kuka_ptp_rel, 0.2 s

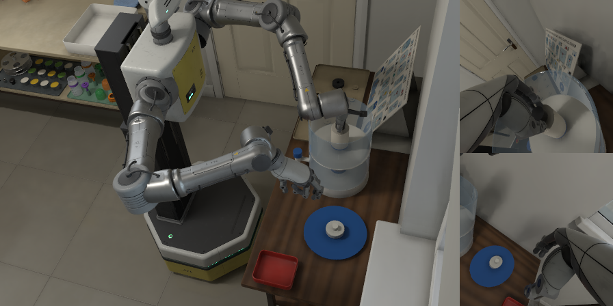R joints 69 90 -55 102 -97 66 -147, 607 -379 1100, 0 0 -100, 100 1 0, 67, tips 12 9 134, 26 92 136, 7 93 136, -11 43 71. L joints 116 7 -110 62 120 -103 161, 658 -43 1037, 0 0 -100, 13 -99 0, 24, tips 15 -28 134, 26 -68 136, 7 -69 135, -11 -46 60. Torso joints 700. Base. Camera 866 -1249 2382, -30 57 -76, 94 32 -13

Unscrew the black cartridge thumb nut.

R: GRIP(67.6)
L: PTP_REL {A1 0.07, A2 0.06, A3 -0.04, A4 0.28, A5 -0.18, A6 0.06, A7 -0.23}
L: GRIP(25.1)
L: SET_thumb({thumb_x 0.0, thumb_y 4.1, thumb_z 1.0})
L: SET_index({index_x 0.0, index_y -3.1, index_z 1.0})
L: SET_middle({middle_x 0.0, middle_y -2.1, middle_z 1.0})
